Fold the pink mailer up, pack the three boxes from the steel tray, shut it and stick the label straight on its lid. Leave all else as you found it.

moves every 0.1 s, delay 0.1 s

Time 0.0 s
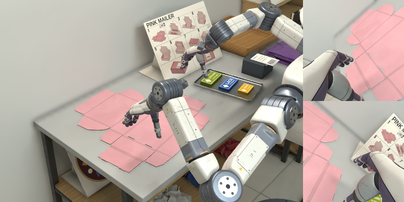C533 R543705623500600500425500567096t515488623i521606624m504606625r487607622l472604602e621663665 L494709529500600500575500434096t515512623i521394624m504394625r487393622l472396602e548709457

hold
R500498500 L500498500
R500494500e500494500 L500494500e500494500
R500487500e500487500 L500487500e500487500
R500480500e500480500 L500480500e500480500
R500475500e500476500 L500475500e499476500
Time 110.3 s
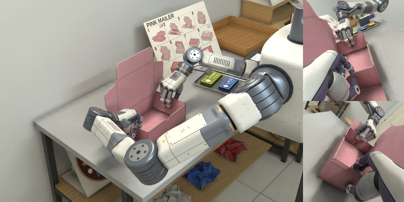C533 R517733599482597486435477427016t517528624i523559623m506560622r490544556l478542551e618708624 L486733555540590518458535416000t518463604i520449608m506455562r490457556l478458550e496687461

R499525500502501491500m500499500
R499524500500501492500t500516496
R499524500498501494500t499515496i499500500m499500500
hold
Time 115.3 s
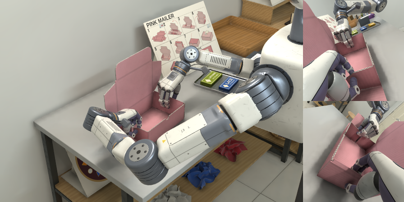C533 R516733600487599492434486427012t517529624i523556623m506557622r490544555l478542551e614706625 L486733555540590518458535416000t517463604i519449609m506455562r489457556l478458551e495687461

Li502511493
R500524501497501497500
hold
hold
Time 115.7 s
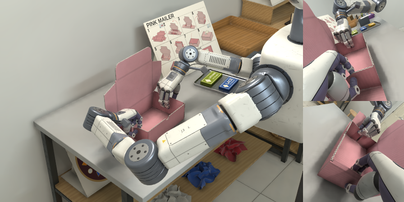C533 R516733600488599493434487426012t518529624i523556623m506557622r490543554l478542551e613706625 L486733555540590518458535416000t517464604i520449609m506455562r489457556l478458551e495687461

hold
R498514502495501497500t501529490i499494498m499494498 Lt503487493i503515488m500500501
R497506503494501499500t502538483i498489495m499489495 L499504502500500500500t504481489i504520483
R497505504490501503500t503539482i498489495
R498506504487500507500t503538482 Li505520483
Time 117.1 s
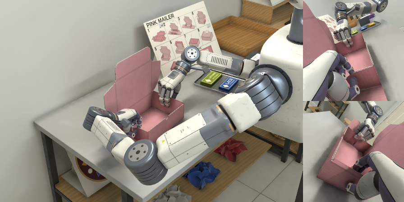C533 R516732601481597483436474428011t517529624i523554623m506556623r490545557l478542551e616708624 L486733555540590518458535416000t517463604i519449609m506455563r489457556l478458551e495687461

R499523501497501497500t501523492i499498499 Lt503490496i503513491
R499524501499501495500t500522493m500498499 Lt503491496i503512491
R498525500501501493500t500521493i500498499 Li503512492
R498525500502502491500i500499500 Lt503491497i503511492
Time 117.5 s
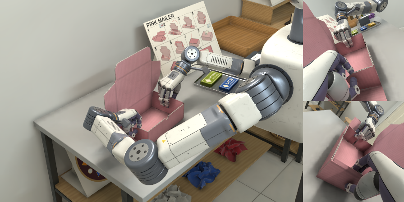C533 R515733601482598487435478427011t517529624i522555623m506556622r490544556l478542551e615708624 L486733555539590518458535416000t517463604i519449609m506455563r489457556l478458551e495687461

R499525500502502491500t500520494
R499525500500501492500m500499500 Lt503492497
R499524500498501494500
hold
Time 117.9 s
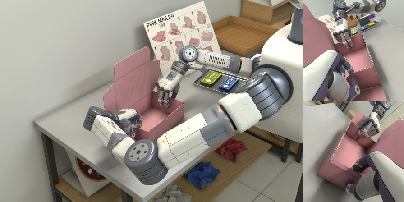C533 R515733601488599493434487426011t518529624i522555623m506556623r490544554l478542551e613706625 L486733555539590518458535416000t517464604i519449609m506455563r489457556l478458551e495687461

hold
hold
R500525501497501496500t499519495
R500527500
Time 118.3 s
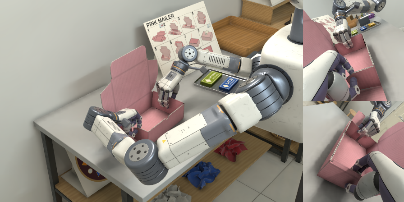C533 R515733601488599493433487426011t517529624i522555623m506556623r490543554l478542551e613706625 L486733555539590518458535416000t517464604i519449609m506455563r489457556l478458551e495687461

R500528500498501495500
R500529500498501494500
R500529500498500494500
Rt500520494
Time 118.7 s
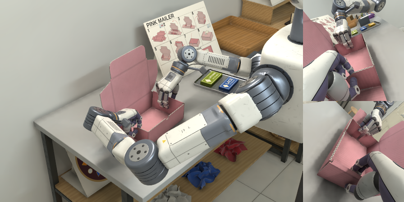C533 R515734601490599497433491426012t517528625i522554623m506556623r490543553l478542551e612705625 L486732555539590518458535416000t517463604i519449609m506455563r489457556l478458551e495687461

R501527500497501495500
hold
hold
hold
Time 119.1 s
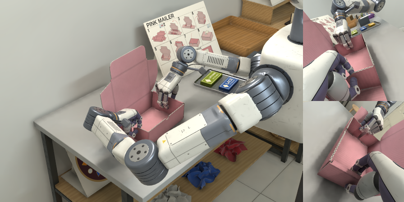C533 R515734601491600498433493426011t517528625i522554623m506556623r490543553l478542551e611705625 L486732555539590518458535416000t518464604i519449609m506455563r489457556l478458551e495687461

R502525501493500498500t502529489i499495498m500495498 Lt503487494i503515489
R502524501492500499500t503539482i499490496m499490495 Lt504481489i505520483
R502523502491501500500t503540481i499491495
R502522502490501501500
R502522503489501502500t504540481i498492496
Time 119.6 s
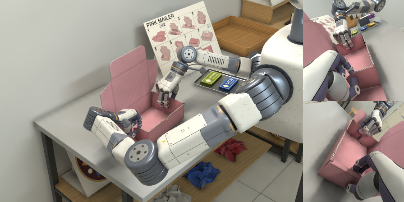C533 R515734601488599494434488426009t516529625i523552622m505554622r490544554l478542551e613706625 L486733555539590518458535416000t518463604i519449609m506455563r489457556l478458551e495687460

R502522503489501502500
R502523503491502500500
R501523502
hold
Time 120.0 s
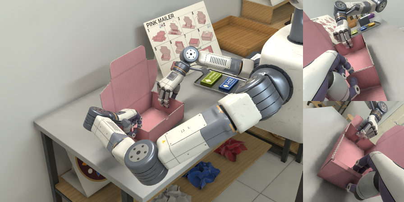C533 R515733601483598488435480426009t516529625i522553622m505554622r490545557l478542551e615707624 L486733555539590518458535416000t518463604i519449609m506455563r489457556l478458551e495687461

hold
R501521502493502498500
R501518502
R500515502492502499500
R500513502492501499500
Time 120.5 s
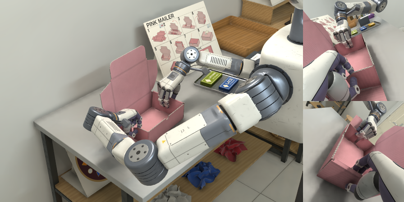C533 R515733601482598487436479427009t516529625i522553622m505554622r490545557l478542551e616708624 L486733555540590518458535416000t518463604i519449609m506455563r489457556l478458551e495687460

R500512503492501500500
R500511503492502501500
Rr500499499
R500511502493502499500
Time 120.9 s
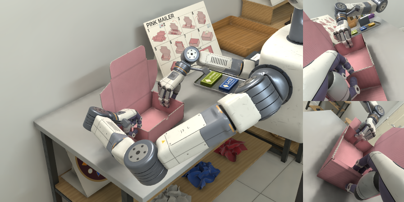C533 R515733601480596483436474427009t516529625i522553622m505554623r490545558l478542551e617709623 L486733555540590518458535416000t518463604i519449609m506455563r489457556l478458551e495687460

R499511502m501491494
hold
hold
R498508502498501499500t502521493i500496498m499495497r500499500
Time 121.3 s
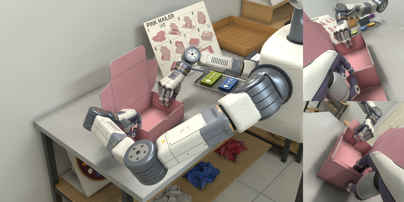C533 R515733601479596482437473428009t516529624i522553622m507554622r489545558l478542551e617709623 L486733555540590518458535416000t518463604i519449609m506455563r489457556l478458551e495687460

R498505502500501498500t500501500i500500501m499500500r500500501
R498505503502501494500t500498500i500502500m499502500r500500501
R499505503504502489500t500496500i500504500m500504501r500500501
R499507501508502486500m499503500r500500501 Lt504482490i505521482
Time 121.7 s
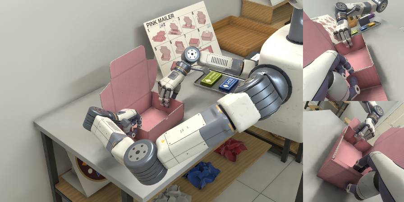C533 R515733602482597486435478427013t516528625i522555623m506557623r489545558l478542551e615707625 L486733555540590518458535416000t518463604i519449609m506455563r489457556l478458551e495687460

R498509500511501485500t499508500i502507502m500504502r501495508l501497508
R498510500508500489500t499509500i501506502m501503502
Ri501505502m501503502
Rt500508498i500499500m500498499
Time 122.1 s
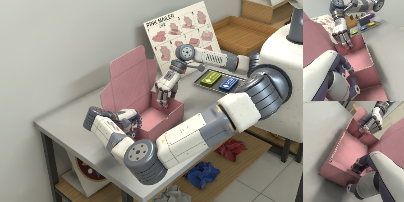C533 R515733602496600499433496426016t515531625i523563625m506562625r491540560l479539558e610704626 L486733555540590518458535416000t518463604i519449609m506455563r489457556l478458551e495687461

Rt502522492i499491497m499490496r499500503l500501499
Rt504535483i498484494m499484492r499501500l501500497
Rt505538480i498485494m499483491r500501499l501501497
R500510500497501499500t505538480m499483492r500501498
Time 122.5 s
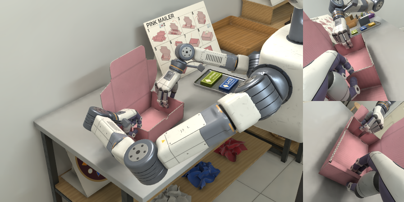C533 R515733602496600499433497426009t515534624i523557623m506559624r490542559l479539557e610703626 L486733555540590518458535416000t518463604i519449609m506455563r489457556l478458551e495687461

R501510501495501500500m499486493r500500498l501501498
Rr500500499l500500498
Rl500500498
Rl500500498
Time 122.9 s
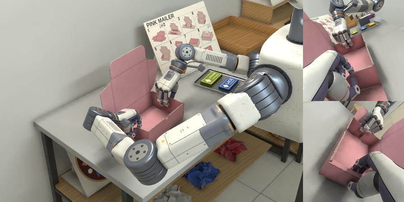C533 R515733602495600498433495426004t515535624i523553622m504554622r490545558l479540554e610704626 L486733555540590518458535416000t518463604i519449609m506455563r489457556l478458551e495687460

Rm501489494l500501498
Rl500501498
R500511501496501501500
R501514501494502502500
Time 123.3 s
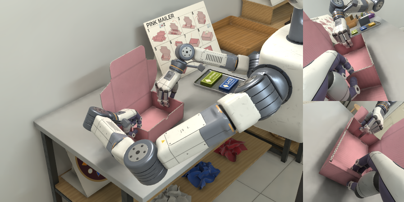C533 R515733602494600497434494426004t515535624i523553622m506554622r490545558l478541552e610704626 L486733555540590518458535416000t518463604i519449609m506455563r489457556l478458551e495687461

R502516502491502504500
R502519502490501505500
R502521502490501505500r500499499l500501499
R503522502490502504500
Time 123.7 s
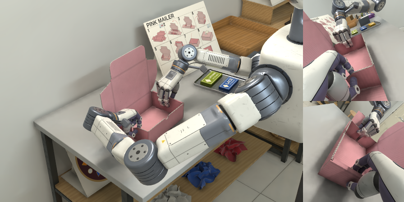C533 R515733602486599490435484426004t515534624i523553622m506554622r489546559l478541551e614706625 L486733555539590518458535416000t518463604i519449609m506455563r489457556l478458551e495687461

R502523502491502502500r500499499
R502523501493502500500
R501523501494502498500t505537481r500498499
Ri498491496r500498499
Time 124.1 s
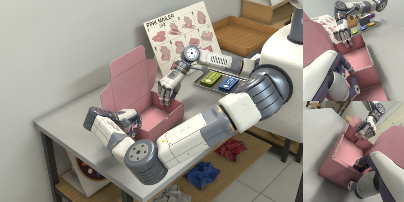C533 R516733602481597486436477427004t515535624i523553622m506555623r489547561l478542551e616707625 L486733555539590518458535416000t518463604i519449609m506455563r489457556l478458551e495687461

hold
hold
hold
R501525500t504534484i499492497m500490494r500499499 Lt504483492i505520483
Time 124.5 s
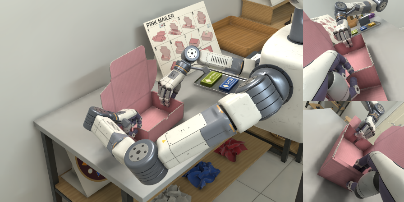C533 R516733602481597486436477427004t515535624i522554622m506555623r489547561l478542551e616707624 L486733555539590518458535416000t518463604i519449609m506455563r489457556l478458551e495687461

R501526499t503529487i499495498m500492496 Lt504486494i504518486
R500527499497501495500t503526489i499496498m499494496 Lt504488495i504516487
R500528499499501493500t503523491i499497499m499495497 Lt504489496i504515489
R500528498500501492500t502521492i500498499m499495497 Lt503490496i503514489
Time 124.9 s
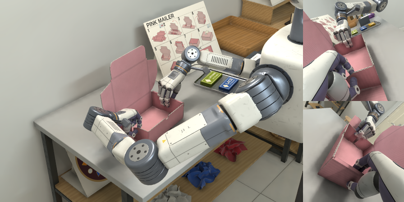C533 R516733603482597488435478427005t515536623i522555623m506556623r489548561l478542551e616707625 L486733555539590518458535416000t518463604i519449609m506455563r489457556l478458551e495687461

R500528498501501491500t502519493m500496498 Lt503491497i503513490
R500528498t502518494i500498499
R500528499498501493500i500499500r501498499 Lt503492498i503512491
Rt502517494
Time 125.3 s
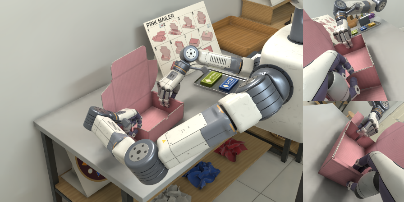C533 R516733602485599492434484426005t515535624i523555623m506556623r489547560l478542551e614706625 L486733555539590518458535416000t518464604i519449609m506455563r489457556l478458551e495687461

Rm499497498
R501527500496501495500
R500523500497501496500 Lt501496499i501506496
R499517501499501498500t502517495r500499499 L497504502t499500500i500501500
R498514502500500499500 L497496501500500500500t500502500i500498500
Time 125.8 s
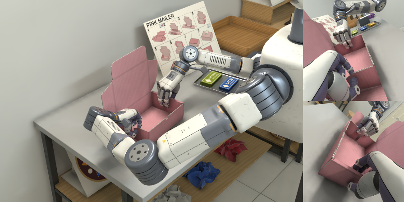C533 R515733602485599493434485426006t515534624i523555623m505556623r489547560l478542551e614706625 L487733555539590518458535416000t518464604i519449609m506455563r489457556l478458551e495687461

R498513502m500497499 L498483501t500505500i499496500e496490494
L497469500501500501500t500502500i500499500e494484491
Rr500498499 L496462498501500503500t500506501i499491500m500500502r500501502l500501501
L493457496503501506500t499515503i498481499m500502504r500502503l501502503
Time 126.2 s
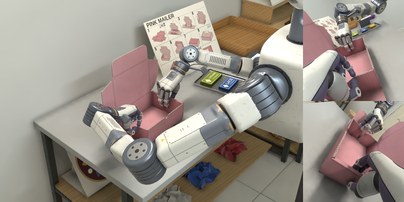C533 R515734603485599494435485426005t516535624i523555623m506556623r489546559l478542551e615706625 L486724555538591518458535416002t517467605i519446609m506455563r489457556l478458551e494682457

L489454494505501509500t497515502i498481498m500501507r501503504l501503504
R499512500498501499500 L486450492507501512500t499508501i498487499m500501507r500501506l500501505
Rr500499499 L486449491508501513500m500500506e497477481
L488459493507501511500r500499503l500500503
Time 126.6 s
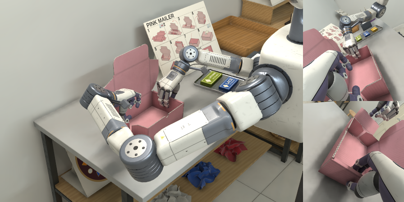C533 R515734603485599494434485426006t516535624i523555623m506556623r489546559l478542551e615706625 L482705552526593525452534419026t516482607i516425608m506456571r490460563l478461556e492674451

L493479497m500500502r500500502
L497496500l501500502
R498512499 Lr500500501
Lr500500501
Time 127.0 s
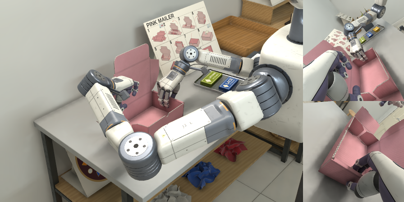C533 R515734603485599494434485426006t516535624i523555623m506556623r489546558l478542551e615706625 L480697550519594529449534421026t516482607i516424608m506457574r490459565l479461559e492672449

Ri500499500
hold
hold
L498502501
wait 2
Lt500500501i500499502m500500501
Lt501504508i500493510m499499512
Lt503515515i501482516m498487534
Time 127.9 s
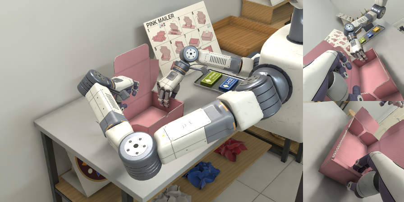C533 R515734603485599494434485426006t516535624i523555624m506556623r489545558l478542551e615706625 L480697550519594529449534421027t516482608i516423610m506457575r490459566l479461560e492672449

Lt499524514i505476512m499456546
Lt499524507i507481505m501443535
Lt500516501i506491500m502456514
Lt499507499i503497499m501477501
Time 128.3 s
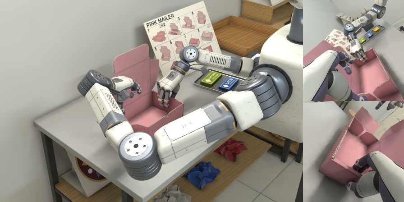C533 R515734603485599494434485426006t516535624i523555624m506556623r489545558l478542551e615706625 L480697550519594529449534421091t517508624i522396625m505408626r490459566l479461560e492672449

Li501499500
Lm500496500
Lt499500500
hold
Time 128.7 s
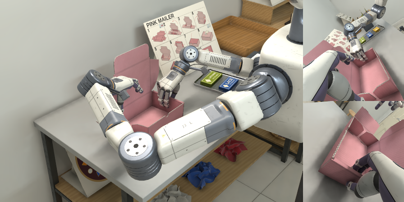C533 R515734603485599494434485426006t516535624i523555624m506556623r489545558l478542551e615706625 L480697550519594529449534421096t516512623i523394624m506393625r490459566l479461560e492672449

Rt502523491i499497498m500495497r500498499l500500501 L495503497t499486501i500508501m500509500
Rt503534483i498491495m500489494 L485506486503501498500t500483501i500512501m500512500
Rt504536481i498490495m500488494 L476510476506501496500t500486501i500513500m500512500
Rt504536482i498488495m499487494r501499499 L471513470508501494500t500487500i501511500m500512500
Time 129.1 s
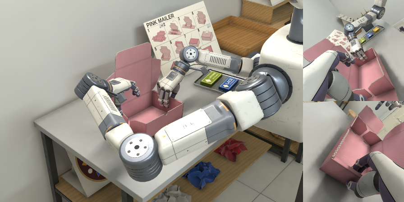C533 R515734603485599494434485426004t517537623i523555623m507556623r489545557l478542551e615706625 L476698545521592532449538423075t515497624i523407625m506405625r490459566l479461560e493673446

Rl501500500 L471514469508501494500t500494500i501512500m500512500
L471513470507501494500t500495500i500511500m500512500e504505495
Rt504536481 L471513470507501495500t500496500i500505500m500505500e502503498
L471513470507502495500i500503500m500504500e500503503
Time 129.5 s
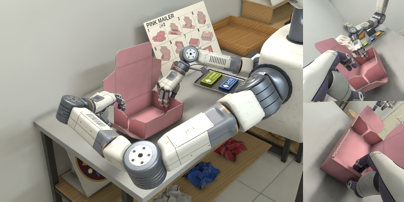C533 R515734603485599494434485426003t517537624i523555623m506555623r490545557l478542551e615706625 L465703533528586542451550429054t515489624i524420625m506419625r490459566l479461560e495675444

L472514470507502495500t500497500
L474515473507501494500t500496500i500504500m500504500l500500499
L478516479507501495500t500499500i500501500m500501500l500501500
L486519488506501495500l500501500
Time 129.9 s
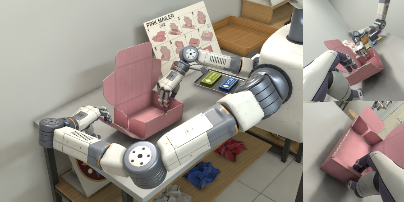C533 R515734603485599494434485426003t517537624i523555623m506555623r490545557l478542551e615706625 L456707522535579550454561435047t515485624i524423626m506422625r490459566l479461559e495678447

L494521496505501496500
L499523502504500496500i500499500l500499500
L501524505504500497500
L502525507504500496500
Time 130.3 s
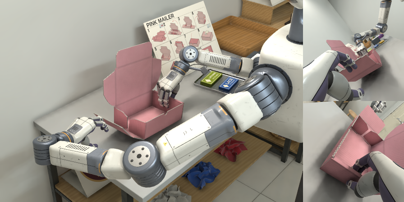C533 R515734603485599494434485426003t517537624i523555623m506555623r490545557l478542551e615706625 L456715522539574555457568440049t515485624i524422625m506421626r490459566l478461560e495682453

L503524507504500496500
L503525507504500496500
L503524506505500497500
L502524506505500497500
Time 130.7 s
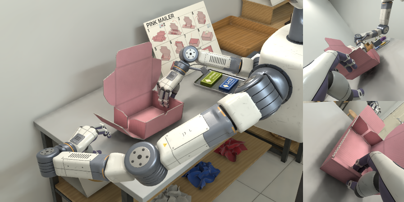C533 R515734603485599494434485426003t517537624i523555623m506555623r490545557l478542551e615706625 L457724524542568560460573445049t515485624i524421625m506421626r490459566l478461560e496687459

L504518509504500497500
L511501519e504505495
L520483528
L526473533499500500500e510506473
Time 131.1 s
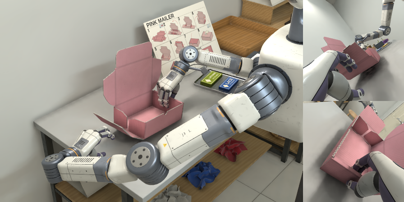C533 R515734603485599494434485426003t517537624i523555623m506555623r490545557l478542551e615706625 L462725531544565562462576447049t515485624i524421625m506421626r490459566l478461560e497690459

L528473536498500501500
L528478539496500502500
L528485540494500504500
L528492539493500505500
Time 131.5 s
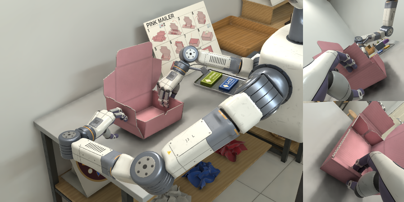C533 R515734603485599493434485426003t517537624i523555623m506555623r490544556l478542551e615706625 L473716545542569558460572444049t515485624i524422625m506421625r490459566l478461560e500691454

L525499534491499507500e497495500
L520505528488499509500
L515511521486500510500
L511517516485500511500i500497500
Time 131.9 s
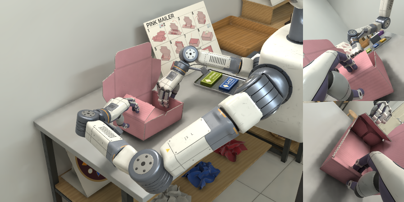C533 R515734603485599494434485426003t517537624i523555623m506555623r490545557l478542551e614706625 L481717556534582547453558434049t515485624i524422625m506421625r490459566l478461560e498689455

L507519512484500511500
L503519508484500511500
L501516505486500510500
Li500501500
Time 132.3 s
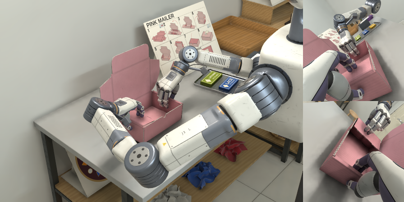C533 R515734602485599494435486426004t517537624i523555623m506556623r490545557l478542551e614706625 L483724558521593529446536424050t515485624i524421625m506421625r490459566l478461560e495685458

L499505501
L498502501499500500500m501501500
hold
hold
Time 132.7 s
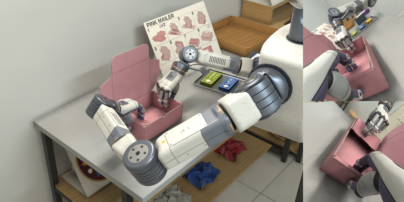C533 R515734602485599494435486426004t517537624i523555623m506556623r490545557l478542551e614706625 L483725558519595527445533423049t515485624i524421625m507421625r490459566l478461560e495685458

L499506501496500503500t500498500i500502500
L498511501493500505500t500494499i500503500m500503499
L497515501488500509500t500492499i500503500m499504499r500500498l501500499
L497516501485500510500i500503500m499504500l501500498
